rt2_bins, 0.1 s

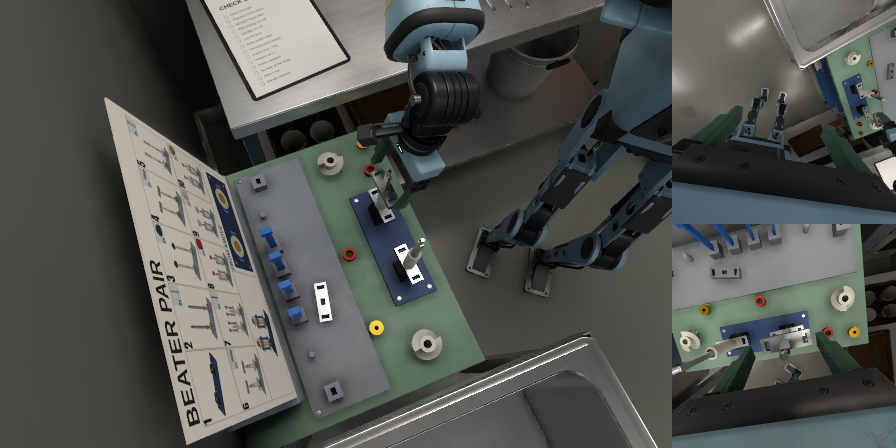R 292 -510 959, 17 -19 -97, -73 -69 0, 85. L 360 -61 1255, 0 0 -100, 0 -100 0, 110. Base. Camera 623 -480 1629, -31 -13 -94, -34 94 -1

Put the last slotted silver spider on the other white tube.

0 143 125 136 128 128 125 57 128 128 128 128 128 128 0 128 128 128
